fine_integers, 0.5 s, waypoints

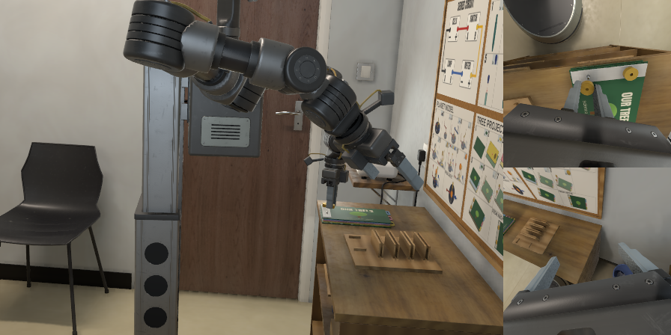R 343 -524 315, 71 25 -66, 38 -92 6, 110. L 416 201 59, 0 0 -100, 50 87 0, 23. Base. Camera -36 -1546 544, 11 97 -21, 99 -10 5
34276,-52413,31534,-27152,-5824,-12365,11000,41613,20131,5879,-8075,-30320,-13,2334,0,0,0

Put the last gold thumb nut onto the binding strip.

34269,-52408,31541,-27152,-5826,-12368,11000,41161,20361,5571,-8102,-30315,-12,11,2,11,3
